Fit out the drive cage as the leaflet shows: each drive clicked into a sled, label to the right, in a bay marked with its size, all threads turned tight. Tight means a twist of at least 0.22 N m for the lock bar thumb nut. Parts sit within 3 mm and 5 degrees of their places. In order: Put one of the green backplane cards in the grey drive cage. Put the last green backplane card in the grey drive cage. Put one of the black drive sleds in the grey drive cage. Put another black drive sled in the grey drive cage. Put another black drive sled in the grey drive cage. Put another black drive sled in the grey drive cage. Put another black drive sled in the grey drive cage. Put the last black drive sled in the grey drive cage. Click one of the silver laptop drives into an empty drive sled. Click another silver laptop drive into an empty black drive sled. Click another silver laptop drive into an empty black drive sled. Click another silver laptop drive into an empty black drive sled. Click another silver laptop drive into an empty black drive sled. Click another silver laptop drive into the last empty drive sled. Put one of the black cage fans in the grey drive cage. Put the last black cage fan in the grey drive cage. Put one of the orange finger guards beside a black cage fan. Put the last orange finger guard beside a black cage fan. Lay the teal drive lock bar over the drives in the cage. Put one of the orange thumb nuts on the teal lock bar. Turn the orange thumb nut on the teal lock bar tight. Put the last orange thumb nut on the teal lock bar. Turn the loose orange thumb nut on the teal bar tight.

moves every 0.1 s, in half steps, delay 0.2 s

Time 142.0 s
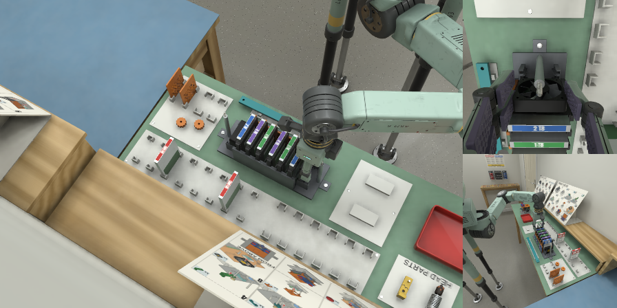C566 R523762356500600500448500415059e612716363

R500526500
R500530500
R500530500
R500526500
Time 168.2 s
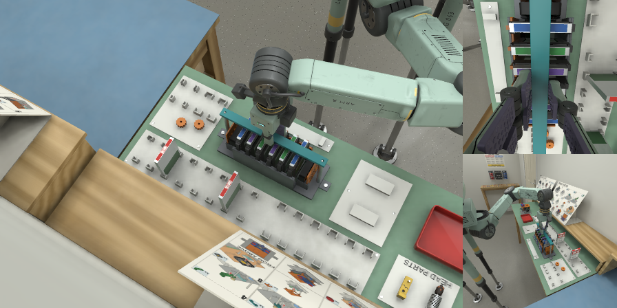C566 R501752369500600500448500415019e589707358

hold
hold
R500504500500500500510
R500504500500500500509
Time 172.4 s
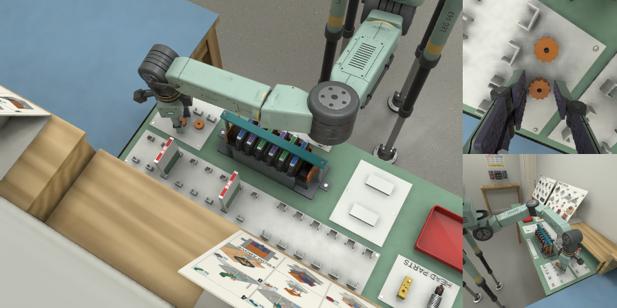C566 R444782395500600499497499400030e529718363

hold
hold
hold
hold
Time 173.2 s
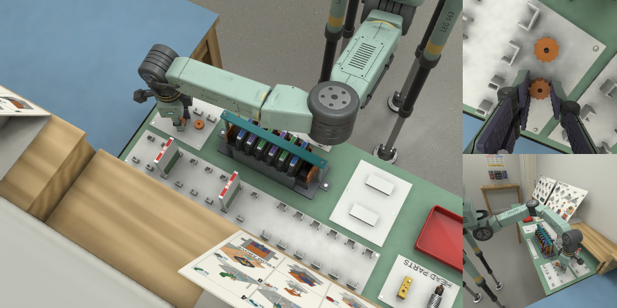C566 R444781395500600499497499400023e529718363

R522442493500456500500
R527448489502442499500
R528458491502432499500e526480495
R528462491500428500500e523494492
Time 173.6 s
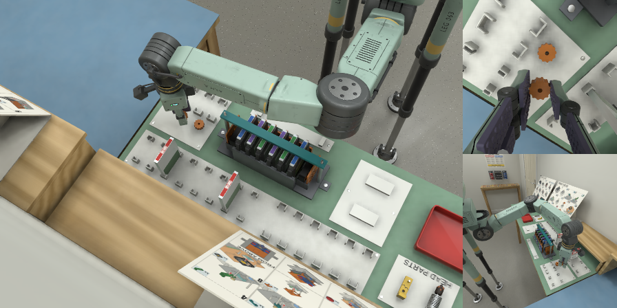C566 R447770394499600499520500402023e532712363

R525466491500428500500
R523468492501430497500e519488497
R523468492501430497500e517498493
R523468492500426500500e522486497
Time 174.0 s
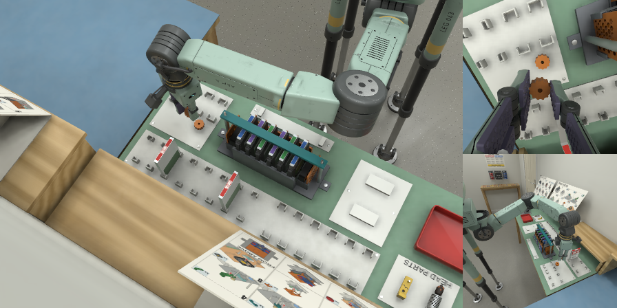C566 R453762392499600500568500426023e538708362

R523468492500426500500e524476501
R522468493500428500500e519492497
R522468493500428500500e519492497
R525470491502428499500e523482502
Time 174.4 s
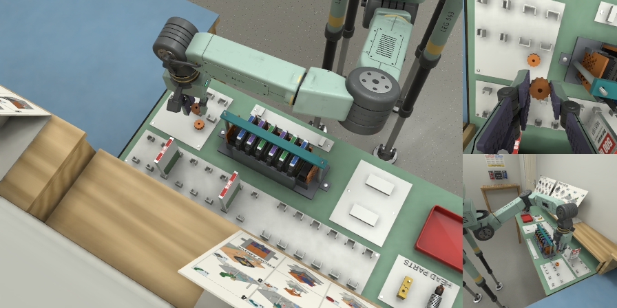C566 R458754391500600500596500473023e543705361

R528470491502428499500e522492497
R532474491499428498500e526494495
R534478487499428498500
R541482485500430500500
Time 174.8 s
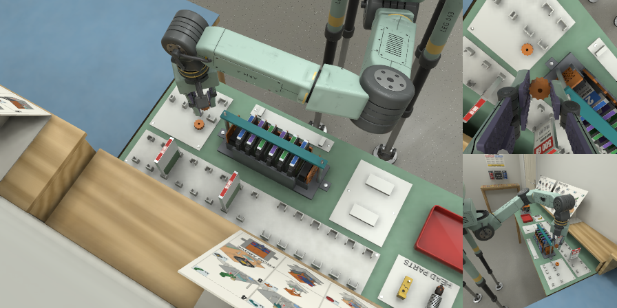C566 R464748389500600500596500527023e548703361

R544490487502432499500
R534506490502454499500
R519518492500478500500
R508516497
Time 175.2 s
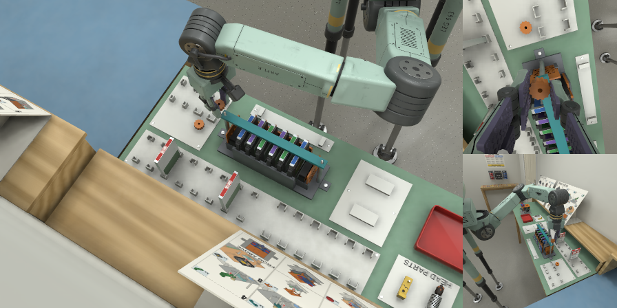C566 R473745386500600500571500571023e558697361

hold
R500500500
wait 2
R499506498500494500500
R499510498500490500500
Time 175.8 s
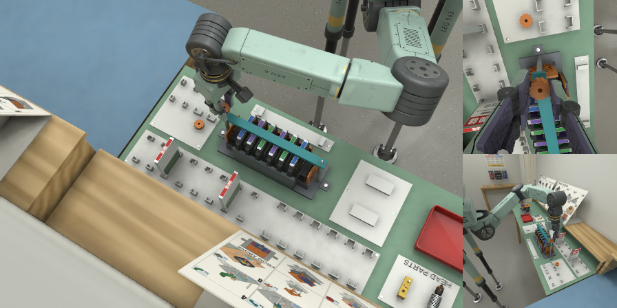C566 R475747385500600500567500574023e561697361

R498514501500486500500
R500514500500484500500e501506497
R500514500500486500500e498514494
R500512500500488500500e497516492
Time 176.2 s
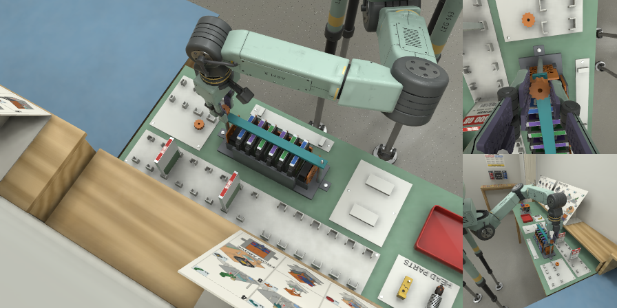C566 R474749385500600500562500579023e561697361

hold
R500506500500498500500
hold
hold
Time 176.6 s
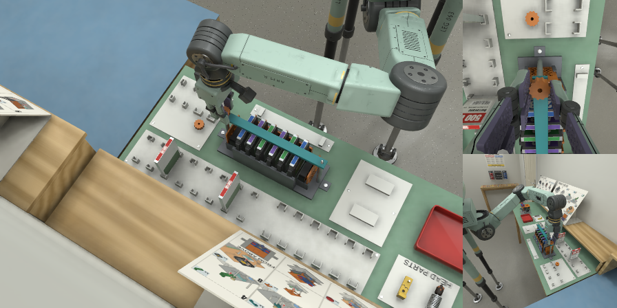C566 R474751385500600500555500584023e560699360

R500506500500546500500
R500506500500592500500
R500506500500608500500e487548480
R500506500500612500500
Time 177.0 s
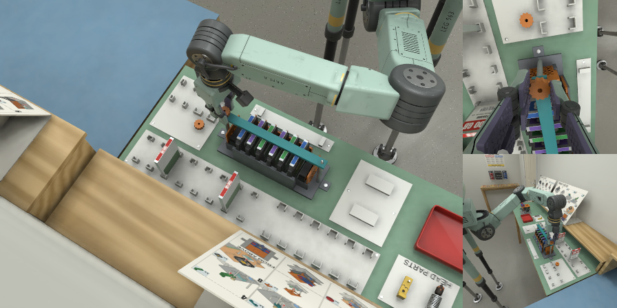C566 R474751385500600500572500569023e560701359

R500506500500612500500
R500506500500610500500
R500506500500612500500e495516496
R500504500500612500500
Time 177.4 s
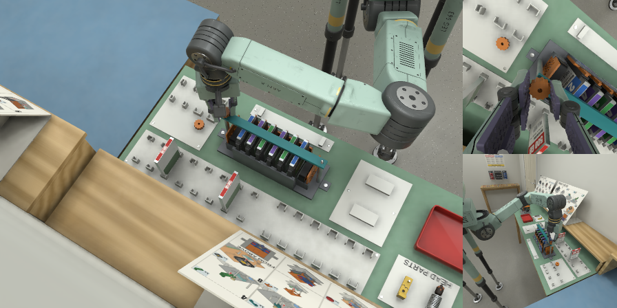C566 R474751385500600500600500495023e557710356

R500504500500610500500e503498501
R500504500500610500500
R500504500500612500500e500500500
R500504500502610499500e500500500
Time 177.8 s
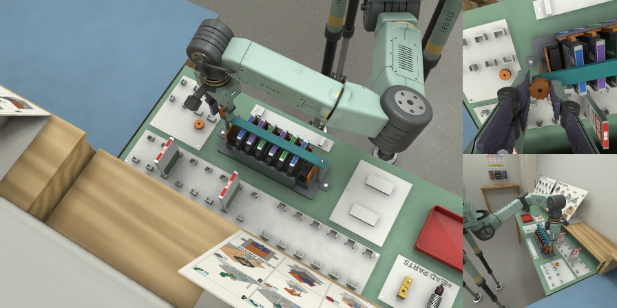C566 R474751385500600500563500422023e557712355

R500504500500612500500e503498501
R500504500500612500500e500502500
R500504500500610500500e496508498
R500504500500612500500e499504498
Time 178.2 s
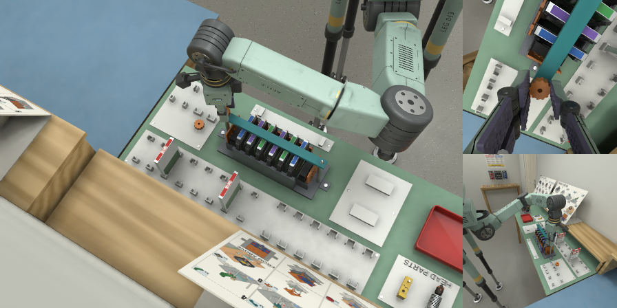C566 R474751385500600500486500401023e557712355

R500504500500610500500e500500500
R500504500500612500500e501496502
R500504500500612500500
R500504500500612500500e500500500
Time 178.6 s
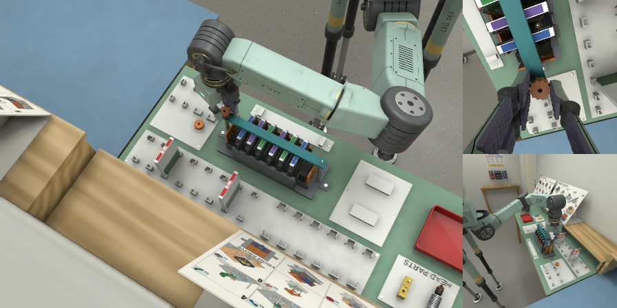C566 R474751385499600500418500443023e557712355

R500504500500612500500e498498501
R500504500500612500500e501494502
R500504500500610500500e497502499
R500504500500608500500e496502501
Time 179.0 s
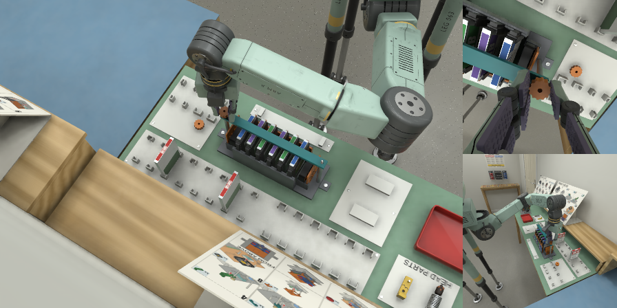C566 R474751385500600500403500524023e557713355

R500504500500612500500e498500501
R500504500500610500500e501496502
R500504500500612500500e500500500
R500504500500606500500
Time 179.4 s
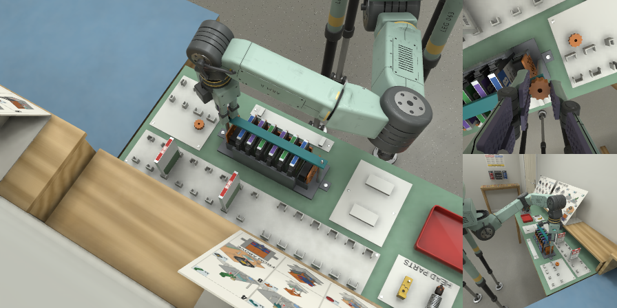C566 R474751385500600500451500587023e557712355

R500504500500572500500
R500504500500536500510
R500504500500516500509
hold
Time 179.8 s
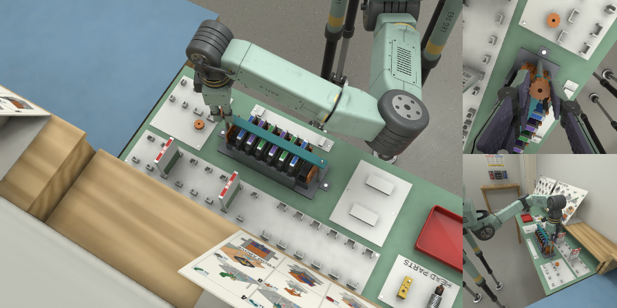C566 R474751385500600500512500599023e556714354

hold
hold
hold
R500500500500454500500
R500500500500408500500
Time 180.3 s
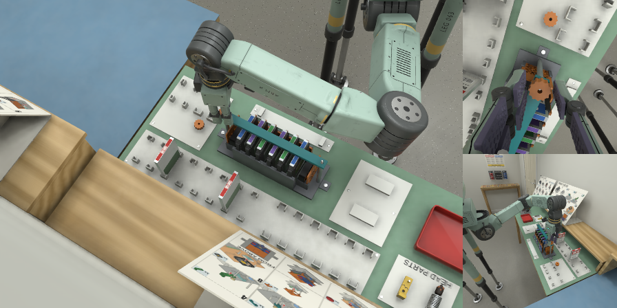C566 R474752385500600500516500599032e556715354

R500500500500392500500
R500500500500392500500e516456513
R500500500500390500500
R500498500500390500500e508476509
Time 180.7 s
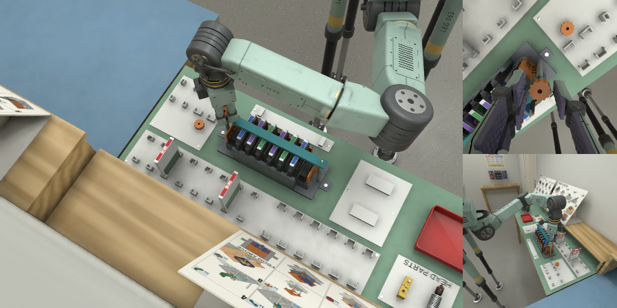C566 R474752385500600500463500593032e557710356

R500498500500390500500e505490504
R500500500500392500500e502500499
R500500500500390500500e503498501
R500500500500392500500e502502499
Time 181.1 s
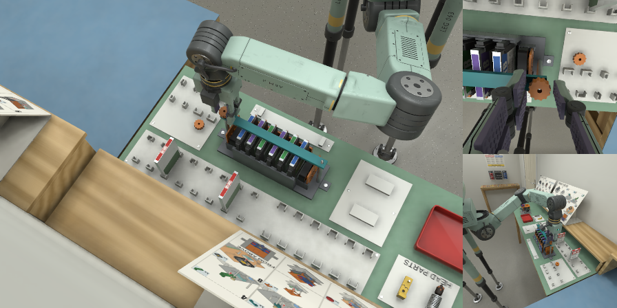C566 R474752385500600500407500536032e559704358

R500500500500392500500e503498501
R500500500500390500500e498506497
R500500500500392500500e500500500
R500500500500394500500e500502500
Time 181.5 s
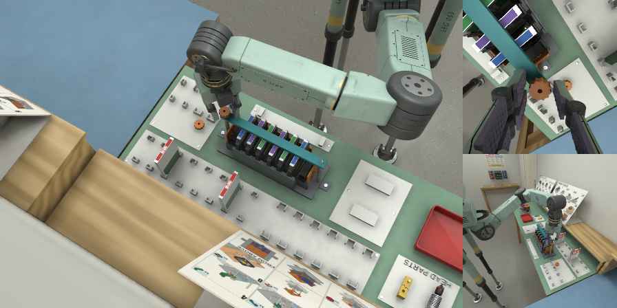C566 R474752385500600500411500455032e560704358

R500500500500392500500e499496503
R500500500500392500500e499502498
R500500500500390500500e501494502
R500500500500392500500e500500500
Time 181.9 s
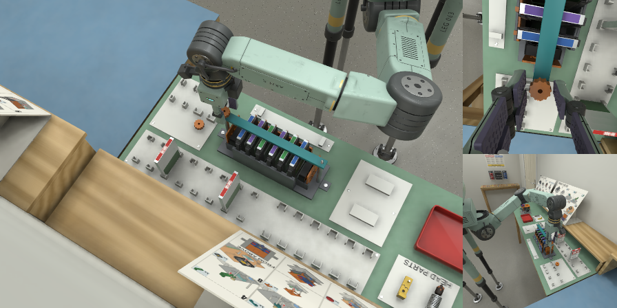C566 R474752385500600500472500404032e560704358

R500500500500392500500e500502500
R500500500500392500500e496508498
R500500500500390500500e498498501
R500500500500392500500e498498501
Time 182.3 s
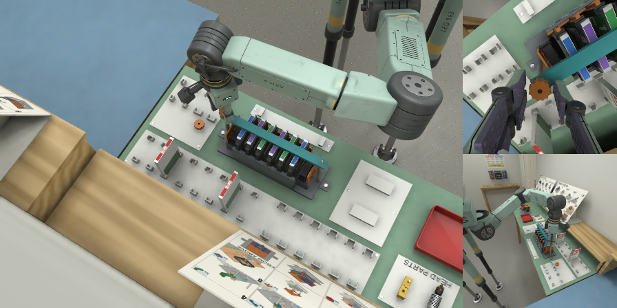C566 R474752385500600500551500414032e560704358

R500500500500392500500e499496503
R500500500500390500500e497502499
R500500500500392500500e498496501
R500500500500392500500e498500501
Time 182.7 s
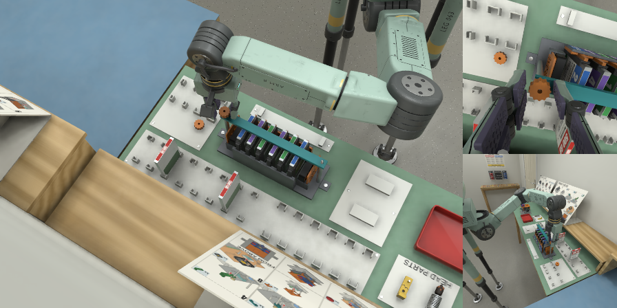C566 R474752385500600500598500480032e560704358

R500500500500392500500
R500500500500400500468e506472513
R500500500500438500500
hold
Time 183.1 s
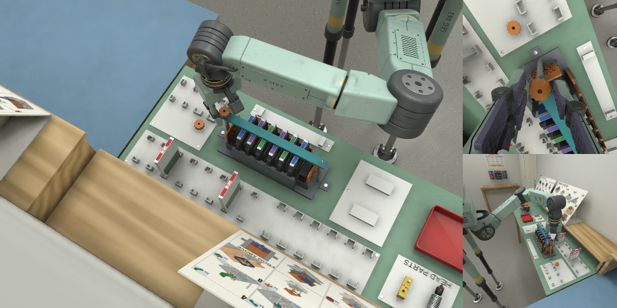C566 R474752385500600500581500559032e560702359

R500500500502498499500
hold
hold
hold
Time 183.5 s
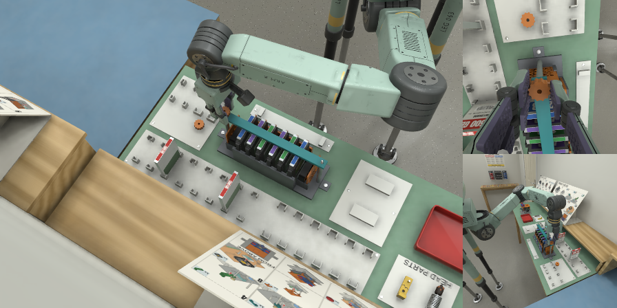C566 R474752385500600500562500579024e561700360

hold
R499500498500546500500
R499500498500590500500
R499500498500606500500
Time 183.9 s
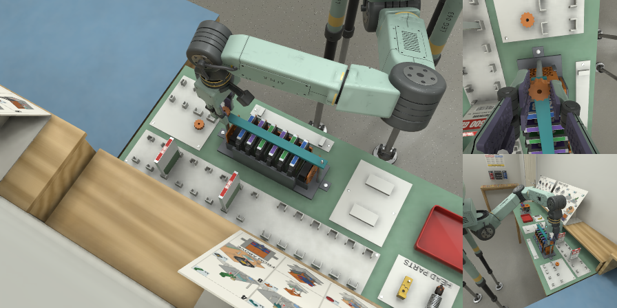C566 R474752385500600500562500578023e560700360

R499500498501608502500
R499500498501608502500e487546484
R499500498500608500500
R499500498498608501500e497514495
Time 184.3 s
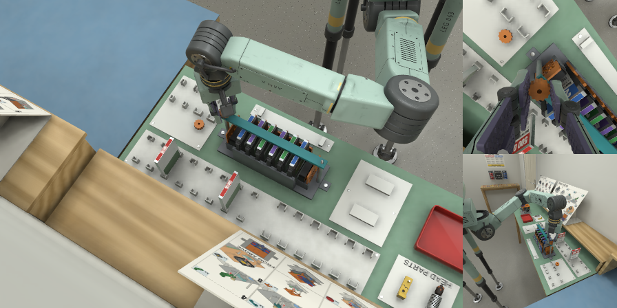C566 R475752385501600500599499516023e558707357

R497500499499608503500e501506497
R498500501501608502500e502502499
R498500501501606502500e500500500
R498500501501608502500e503496501
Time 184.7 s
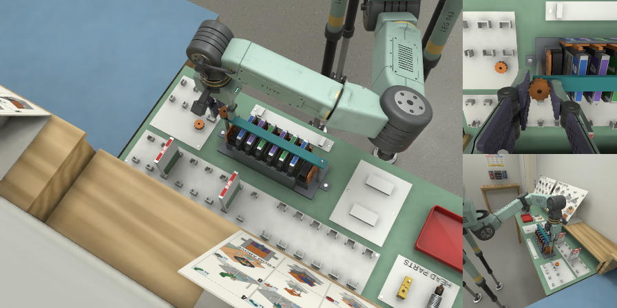C566 R475752385500600500579500439023e557712355

R498500501500608500500e503498501
R498500501500606500500e499506498
R498500501501608502500e502502499
R498500501501610502500
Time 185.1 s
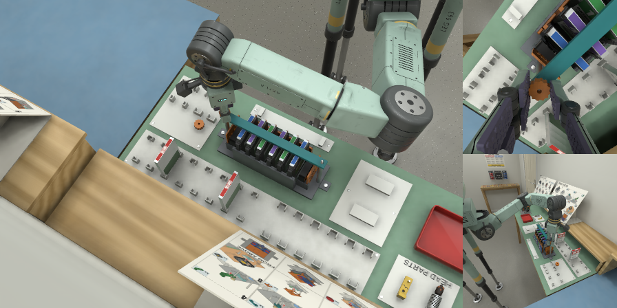C566 R474752385500600500510500401023e557712355

R500500500500608500500e503498501
R500500500500608500500e501496502
R500500500500608500500e502490503
R500500500500608500500
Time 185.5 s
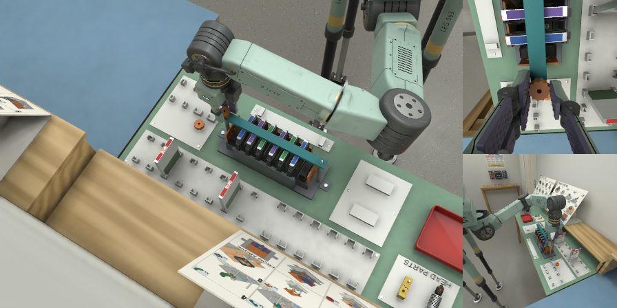C566 R474752385500600500435500424023e557713355

R500500500500606500500e497502499
R500500500500606500500e498498501
R500500500500606500500e501494502
R500500500500608500500e501496502
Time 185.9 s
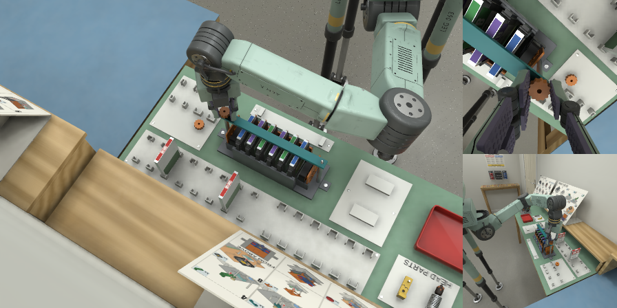C566 R474752385500600500400500497023e557713355

R500500500500608500500e497504499
R500500500500608500500e498500501
R500500500500606500500
R500500500500608500500e496506498
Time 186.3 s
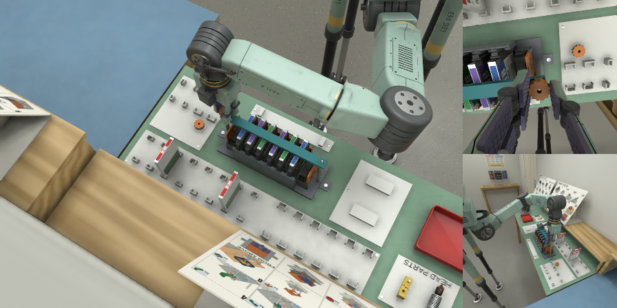C566 R474752385500600500429500570023e557713355

R500500500500602500500e500496500
R500500500500570500500
R499498498500536500510
R499498498500514500509
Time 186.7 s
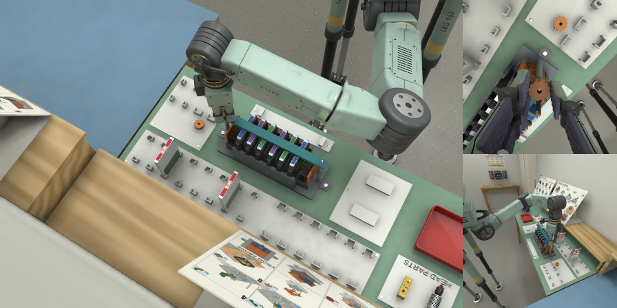C566 R474752385500600500499500600023e556713355

R500500500
hold
hold
hold
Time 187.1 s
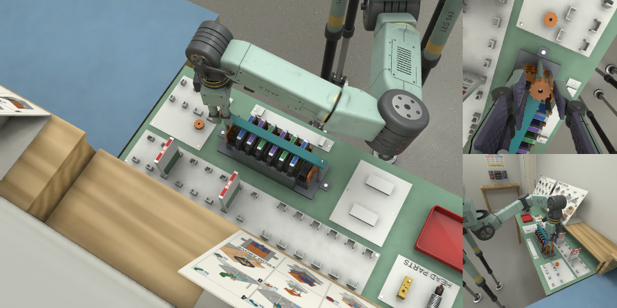C566 R474752385500600500517500599032e556714354

R500500500500454500500
R500500500500408500500
R500500500500392500500
R500500500500390500500e517454515
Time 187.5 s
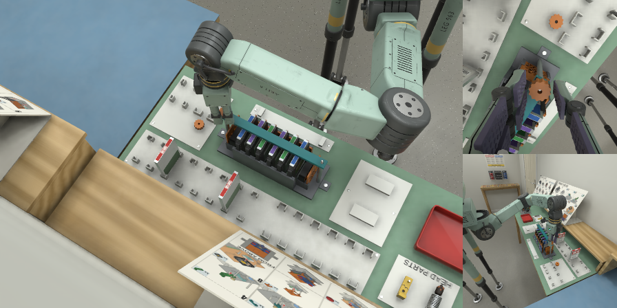C566 R474752385500600500493500600032e556713355

R500500500500390500500
R500498500500390500500e507482507
R502498499500390500500e503500501
R500500500500392500500e501508497
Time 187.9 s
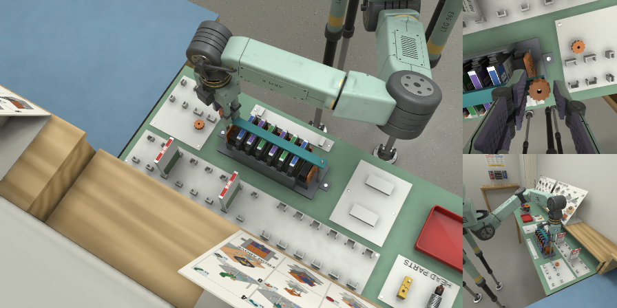C566 R474752385500600500422500562032e559704358

R500500500500392500500e502500499
R500500500500392500500e502500499
R500500500500390500500e503496501
R500500500500390500500e500502500
